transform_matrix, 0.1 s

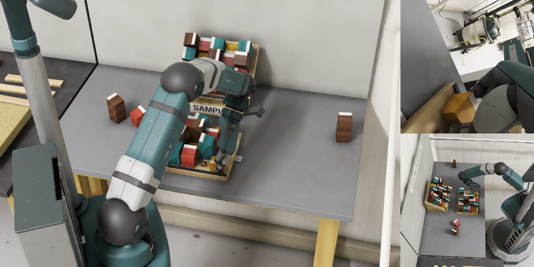R 366 306 39, -36 10 -93, -34 -94 3, 20, tips 13 22 124, 15 70 125, 6 45 63. Base. Camera 52 -913 1270, 16 73 -66, 97 -25 -4
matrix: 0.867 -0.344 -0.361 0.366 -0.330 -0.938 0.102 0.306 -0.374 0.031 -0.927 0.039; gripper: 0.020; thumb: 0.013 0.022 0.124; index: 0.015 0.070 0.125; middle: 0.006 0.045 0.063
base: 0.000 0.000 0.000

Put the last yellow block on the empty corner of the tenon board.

matrix: 0.868 -0.341 -0.361 0.366 -0.328 -0.939 0.098 0.306 -0.373 0.034 -0.927 0.034; gripper: 0.006; thumb: 0.014 0.032 0.122; index: 0.016 0.060 0.123; middle: 0.007 0.045 0.063
